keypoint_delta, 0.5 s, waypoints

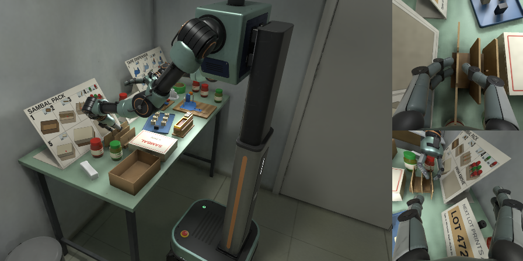R -302 660 1404, -72 34 -60, -69 -42 58, 126, tips 0 -75 146, 12 74 147, -12 74 147. L -368 781 1202, 24 82 52, 91 0 -42, 15, tips 0 16 145, 12 -15 147, -12 -15 147. Base. Camera 847, 3 54 84, 100 -6 0

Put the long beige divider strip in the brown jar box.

R500500500500500500500500500 L500500500487500506513500494t500492500i500509499m500509499 B500500500
